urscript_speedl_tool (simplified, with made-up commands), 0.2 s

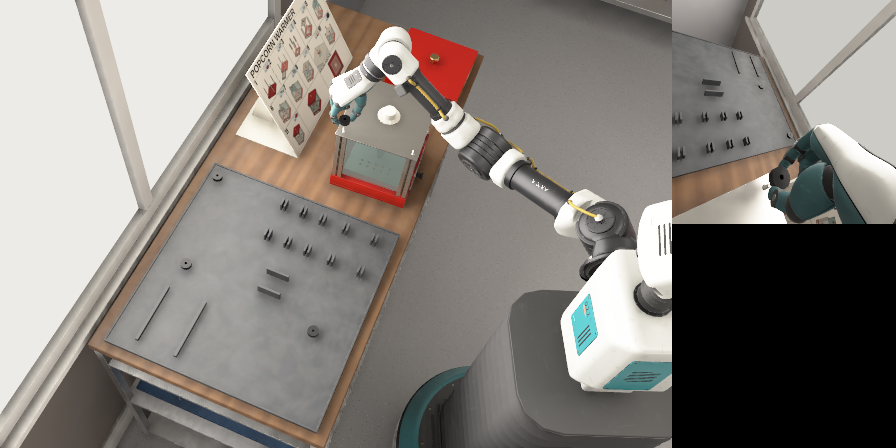R 125 1311 1081, 0 100 0, -93 0 -36, 11, tips 16 29 124, 16 66 125, 6 45 63, -10 42 56, -22 42 51. Base. Camera 1583, 7 86 51, 100 -8 0

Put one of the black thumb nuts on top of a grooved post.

speedl(in_tool([-0.011, -0.003, 0.027, -0.03, -0.01, 0.01]), a=5)
rq_move(255)
set_thumb([0.000, 0.000, 0.000])
set_index([0.000, 0.000, 0.000])
set_middle([0.000, 0.000, 0.000])
set_ring([0.000, 0.000, 0.000])
set_little([0.000, 0.000, 0.000])
set_base([0.000, 0.000, 0.00])
